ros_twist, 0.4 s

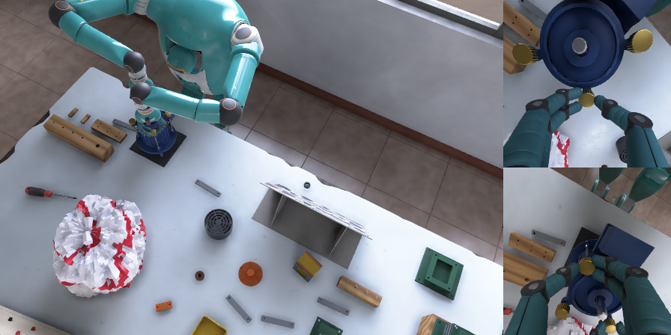R 344 -51 205, 0 0 -100, -49 87 0, 16, tips 0 -19 145, 12 14 146, -12 14 146. L 444 49 205, 0 -1 -100, -59 81 -1, 16, tips 0 19 145, 12 -15 146, -12 -15 146. Base. Camera 1022 740 1529, -42 -19 -89, -48 88 4

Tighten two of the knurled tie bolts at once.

right_twist: {linear: {x: 0.002, y: -0.001, z: 0.000}, angular: {x: 0.00, y: -0.01, z: 0.42}}
right_gripper: {position: 0.024}
right_thumb: {thumb_x: 0.000, thumb_y: -0.015, thumb_z: 0.003}
right_index: {index_x: 0.000, index_y: 0.015, index_z: 0.002}
right_middle: {middle_x: 0.000, middle_y: 0.013, middle_z: 0.002}
left_twist: {linear: {x: 0.000, y: 0.001, z: -0.001}, angular: {x: 0.00, y: 0.00, z: 0.43}}
left_gripper: {position: 0.026}
left_thumb: {thumb_x: 0.000, thumb_y: 0.016, thumb_z: 0.003}
left_index: {index_x: 0.000, index_y: -0.017, index_z: 0.002}
left_middle: {middle_x: 0.000, middle_y: -0.015, middle_z: 0.002}
cmd_vel: {linear: {x: 0.000, y: 0.000}, angular: {z: 0.000}}
